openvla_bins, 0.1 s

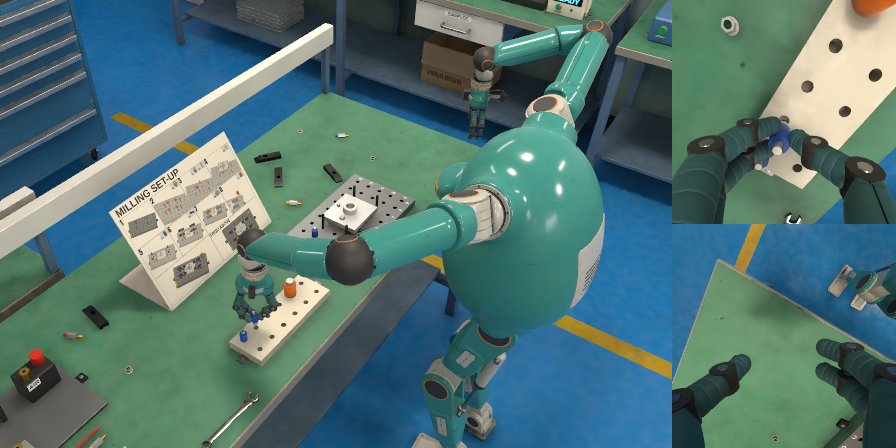R 426 -298 2089, -2 75 66, -4 66 -75, 56, tips 0 -37 145, 12 35 147, -12 35 146. L -194 219 1626, -6 75 66, 99 10 -3, 7, tips 0 12 145, 12 -10 146, -12 -14 146. Base. Camera 1311, 1 -75 -66

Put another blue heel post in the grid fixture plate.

128 128 128 128 128 128 113 128 128 128 128 128 128 128 128 128 132 116 123 128 128 128 0 128 128 128 128 128 128 128 128 128 128 128 128
